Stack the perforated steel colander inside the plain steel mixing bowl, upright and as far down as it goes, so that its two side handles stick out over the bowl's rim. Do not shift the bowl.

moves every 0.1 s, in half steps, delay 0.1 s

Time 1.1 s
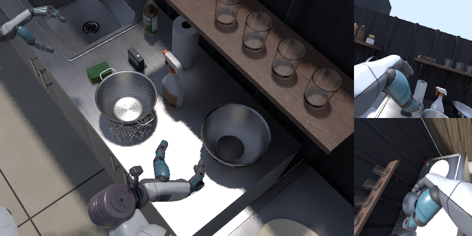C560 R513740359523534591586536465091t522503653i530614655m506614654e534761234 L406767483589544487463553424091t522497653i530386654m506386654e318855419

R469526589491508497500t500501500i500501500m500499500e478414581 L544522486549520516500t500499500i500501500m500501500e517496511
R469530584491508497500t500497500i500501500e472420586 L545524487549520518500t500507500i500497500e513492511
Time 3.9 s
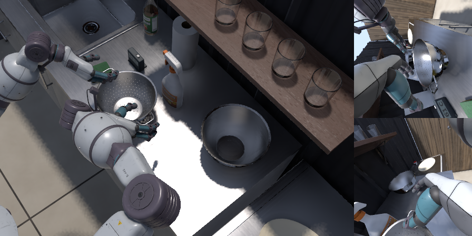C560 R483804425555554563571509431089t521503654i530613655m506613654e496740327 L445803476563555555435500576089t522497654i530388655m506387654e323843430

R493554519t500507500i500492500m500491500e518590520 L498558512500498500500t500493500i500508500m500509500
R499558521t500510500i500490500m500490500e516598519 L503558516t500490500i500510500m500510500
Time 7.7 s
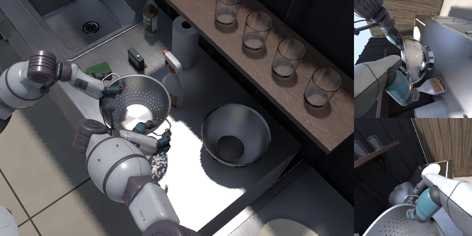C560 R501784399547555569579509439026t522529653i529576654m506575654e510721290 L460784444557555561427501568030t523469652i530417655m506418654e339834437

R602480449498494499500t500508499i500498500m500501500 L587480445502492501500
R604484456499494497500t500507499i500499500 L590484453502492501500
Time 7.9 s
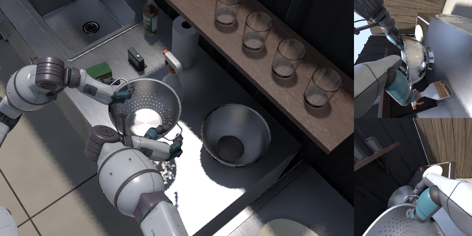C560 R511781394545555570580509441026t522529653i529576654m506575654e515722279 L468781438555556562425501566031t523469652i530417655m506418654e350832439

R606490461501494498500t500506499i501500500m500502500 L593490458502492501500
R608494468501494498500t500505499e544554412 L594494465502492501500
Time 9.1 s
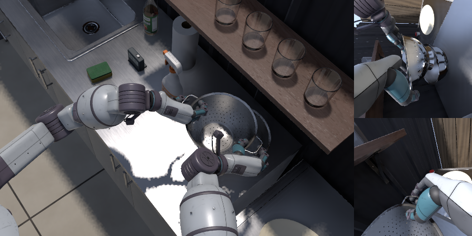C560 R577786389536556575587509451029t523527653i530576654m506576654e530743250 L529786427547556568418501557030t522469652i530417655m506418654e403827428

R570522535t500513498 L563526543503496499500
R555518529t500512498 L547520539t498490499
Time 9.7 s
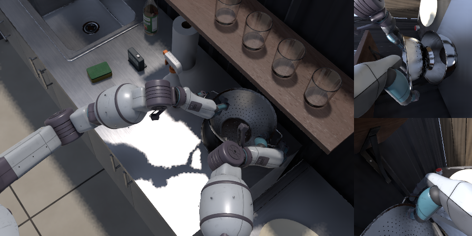C560 R594793399535556575587509452028t523527654i530576654m506576654e531749260 L546793436547556569417501556031t522469653i530417655m506418654e410826424

Rt500507499i499500500m500501501
R504500495t499506499 L497500503
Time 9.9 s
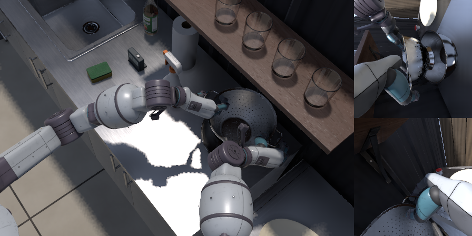C560 R594793399536556575587509452029t523527654i530576654m506576654e531749260 L546793436547555569417501556031t522469653i530417655m506418654e410826424

R504516495 L497518503t500488498
R500534494501500498500t499506499i501500500m500501500 L497538503
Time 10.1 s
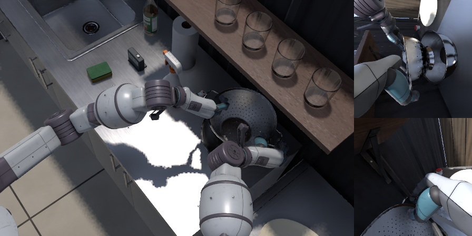C560 R594793399536555575587509452030t523526654i529577654m506577654e531749260 L546793436547555569417501556031t521469653i530417655m506418654e410826424

R501548492499500497500 L496556500500498500500
R500558494499500497500t500506499i501500500e506522502 L496564500501498498500
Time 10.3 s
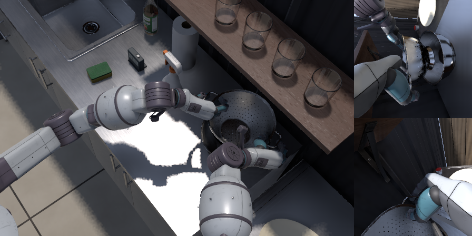C560 R594797399536555575587508452031t522526654i529577654m506577655e532751260 L546797436547555569417501556031t521469653i530417655m506418654e409828424

R502562494e505522504 L497568503
R501562496501500498500 L496568505
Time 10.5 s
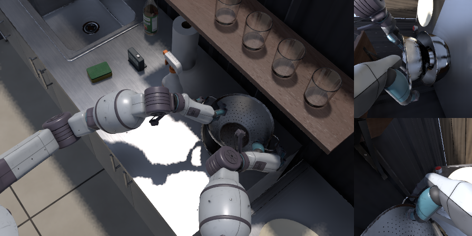C560 R594803398536556575587507452031t522526654i530577654m506578655e532753261 L545804436548555569417502556031t522469653i530417655m506418654e406833423

R500556494t500507499m500499500 L497560503
R502544494t500509499i500498500 L499546504
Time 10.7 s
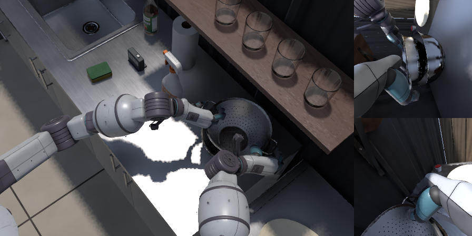C560 R594810398536555575588507452031t522526654i530578654m506578655e533756261 L545811436548555569417502556031t522469653i530417655m506418654e404837422

R502532494 L499534502
R501524496i500498499 L497526503
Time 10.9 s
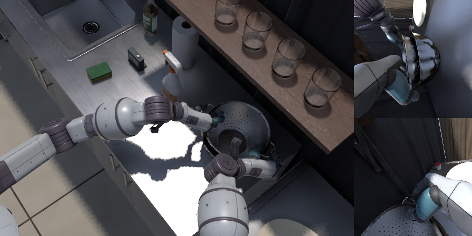C560 R594815398537555575588507452031t522526654i530578655m506578655e533759262 L545816436548555569417503556031t522469653i530417655m506418654e402840421

R501516496t500507498 L497520503
R501510496t500507499i500499500 L497512503
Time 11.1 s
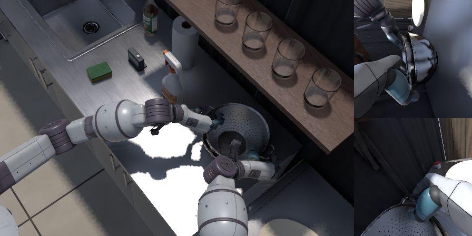C560 R594818398537555575588507452030t522527654i530578655m506577654e534761262 L545819436548555569417503556031t522469653i530417655m506418654e401841421

R502506494t500506499 L497506503
R502502494t500509499i500498500 L497504503
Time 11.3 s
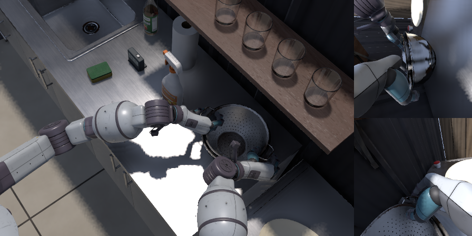C560 R594820398537555575588507452030t523526654i530578654m506577654e534762262 L545821436548555569417503556031t522469653i530417655m506418654e401842421

Rt499508499i500498499
hold
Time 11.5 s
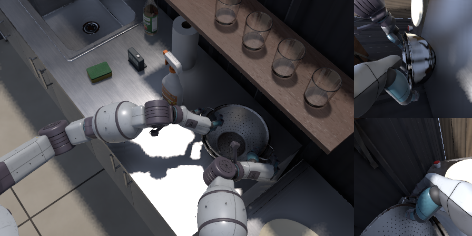C560 R594820398537555575588507452031t523526654i530577655m506577654e534762262 L545821436548555569417503556031t522469653i530417655m506418654e401842421

Rt498507499
Rt498506499i500501500 Lt501489498
Rt499505499i500501500 Lt501492498i500510497m500505498
Rt500502500i500499500 L499502504t500497499i500504499m500502499
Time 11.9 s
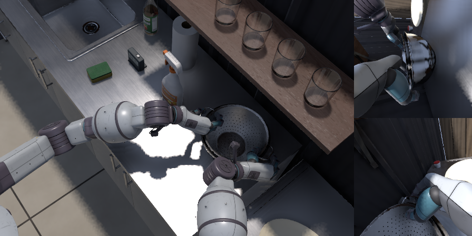C560 R593820398537555575588507452031t523526654i530578654m506577654e534762262 L545821436548555569417503556031t522469653i530417655m506418654e401842421

R504498495t501500500i500499500 Lt500501500i500499500m500499500
R502498494t500499500i500501500m500501500 L499500502
Rm500502500 L498500499t500501500
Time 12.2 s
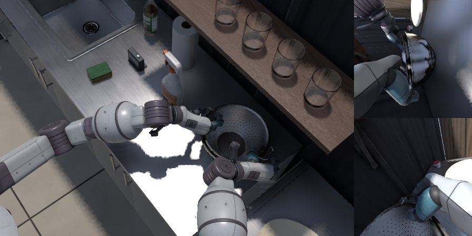C560 R594820398537555575588507452032t524525654i530577654m506577654e534762262 L545821436548555569417503556033t522470652i530416655m506417654e401842421

R501498496i500502500 Li500500499m500499500
R500496496t499499499i500503500m500504500 L496498499t499503500i500498500m500498500
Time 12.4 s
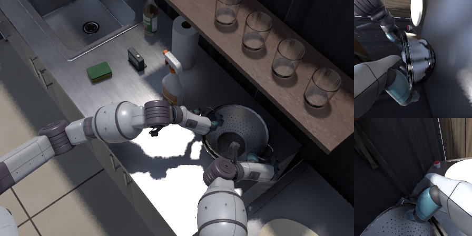C560 R594820398537555575588507452034t524523654i530578654m506578654e534762262 L545821436547555569417502555035t522471653i530415655m506416654e401842421

R498496495t499497499i500509500m500509500 L497496497t499507501i500492500m500491500
R498494495t498495499i500513500m500513500 L498494495t499511501i500487500m500487500
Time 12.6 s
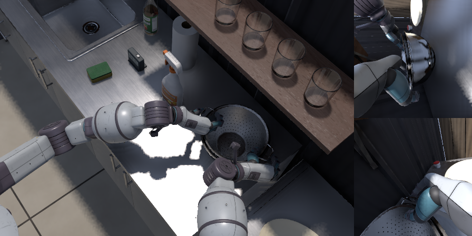C560 R594820397537555575587507452037t524522654i530579654m506580654e534762261 L545821436547555569417502555037t522472653i530414655m506414655e401842421

R495490490t498493499i500514500m500513500 L495492490t500512501i500487500m500487500
R493486485t498493499i500512500m500512500e499482487 L490486486t500512500i500490500m500490500
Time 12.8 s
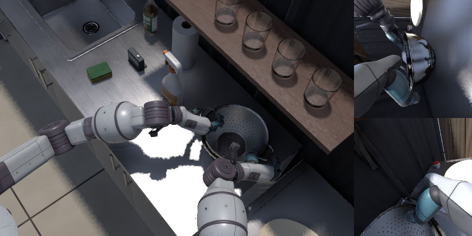C560 R593819397537555575587507452047t523520654i530587654m506587654e534762261 L544820435547555569417502555050t521477653i530407655m506407655e401842421

R489476479t499492500i500511500m500511500e499480480 L486476480t500511500i500491500m500491500
R485464473t500491500i500511500m500511500e499480468 L483464472t500511500i500491500m500490500
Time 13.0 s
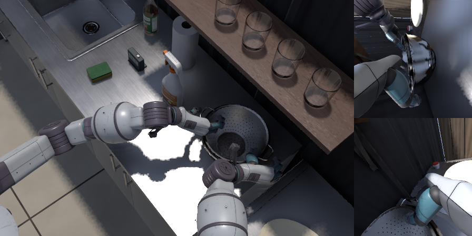C560 R593818395537555575587507452059t522515653i530595654m506595655e534760259 L543819434547555569417502555065t521485654i530399655m506400655e401842421

R482450461t500490500i500511500m500511500e498474459 L477450464t500509500i500492500m500491500
R480438456t500492500i500509500m500509500 L475436459t500505500
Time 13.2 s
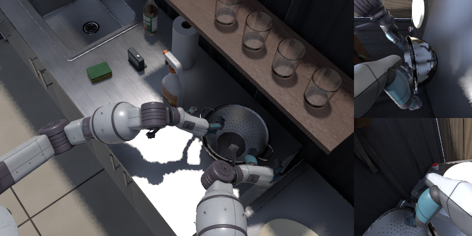C560 R591814392537555575587507452072t521510653i530602654m506602655e534758256 L542816431547555569417502555078t521492654i530393655m506394655e401842421

R480430456i500506500 L475430459t500501500
R479432458t500499500 L474432460
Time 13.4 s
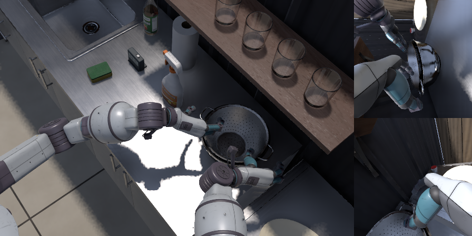C560 R589808388537555575587507452084t521504653i530609654m506609655e533754250 L539809427547554569417502555087t521496654i530389655m506389655e402839422

R482430461t500502500m500501500 L477430464
R484432464e488464457 L478430466
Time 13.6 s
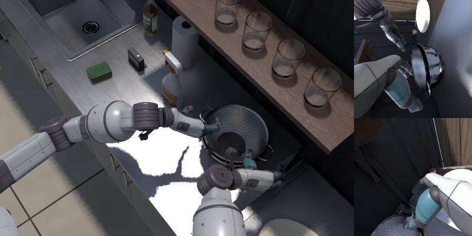C560 R587801383537555575587507452088t521502653i530611654m506611655e533752245 L536802423547554569417502555087t521496654i530389655m506388655e403837423

R485440471 L481440471
R489452477 L484452479
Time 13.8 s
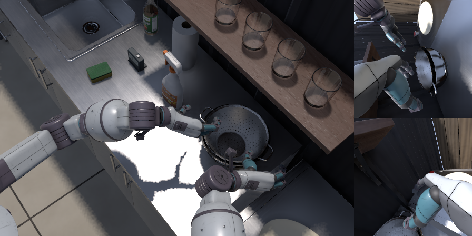C560 R585793379537555575588507452087t521504653i530612654m506611655e531748240 L533794419547554569417502555087t521496654i530389655m506388655e405833423

R496474488 L493474489
hold
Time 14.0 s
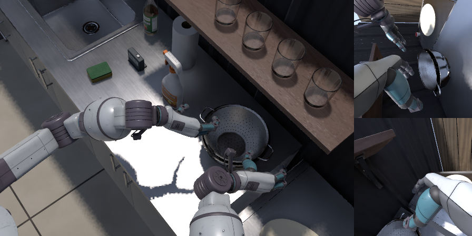C560 R583788376537555575587507452087t521504653i530612654m506611655e530746237 L531789417547554569417502555087t521496654i530389655m506388655e407830424

L502502501
hold
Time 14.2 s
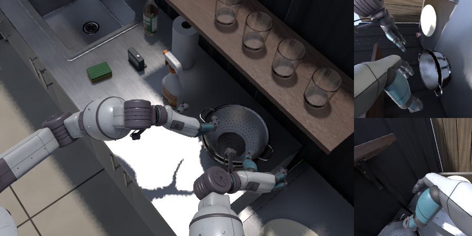C560 R583787376537555575588507452087t521504653i530612654m506611655e530745236 L531788416547555569417502555087t521496654i530389655m506388655e408830424

R498500499
hold
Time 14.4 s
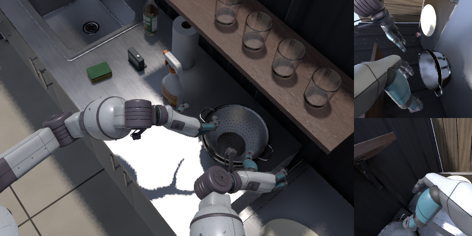C560 R584787376537555575588507452087t521504653i530612654m506611655e530745236 L532788416547555569417502555087t521496654i530389655m506388655e408830424

hold
hold
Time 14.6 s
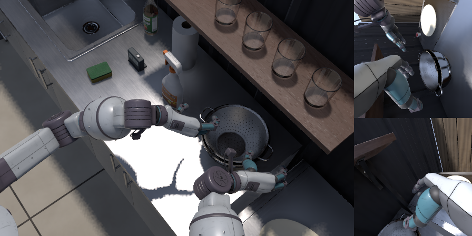C560 R583787376537555575588507452087t521504653i530612654m506611655e530746236 L531788416547555569417502555087t521496654i530389655m506388655e408830424

hold
hold
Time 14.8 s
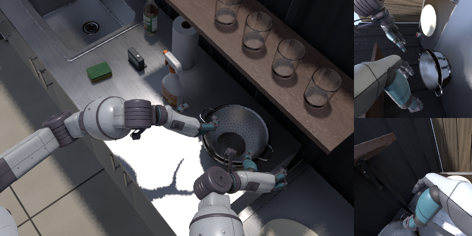C560 R583787376537555575588507452087t521504653i530612654m506611655e530746236 L531788416547555569417502555087t521496654i530389655m506388655e408830424

hold
hold
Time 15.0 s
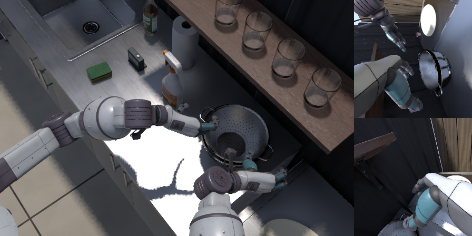C560 R583787376537555575588507452087t521504653i530612654m506611655e530746236 L531788416547555569417502555087t521496654i530389655m506388655e408830424

hold
L500500500
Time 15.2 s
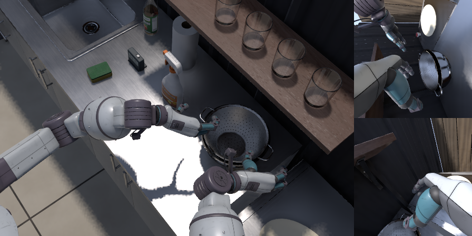C560 R583787376537555575588507452087t521504653i530612654m506611655e530746236 L531788416547555569417502555087t521496654i530389655m506388655e408830424

hold
hold
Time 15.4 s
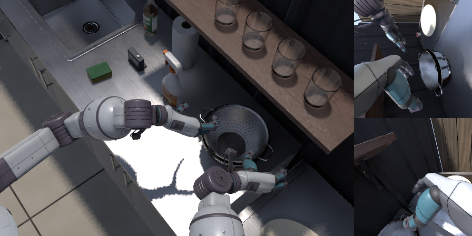C560 R583787376537555575588507452087t521504653i530612654m506611655e530746236 L531788416547555569417502555087t521496654i530389655m506388655e408830424

hold
hold
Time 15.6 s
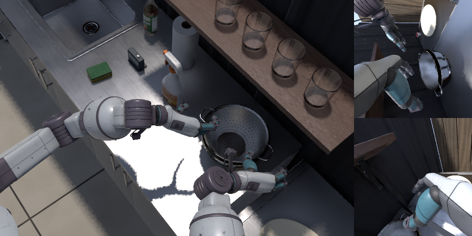C560 R583787376537555575588507452087t521504653i530612654m506611655e530746236 L531788416547555569417502555087t521496654i530389655m506388655e408830424

done
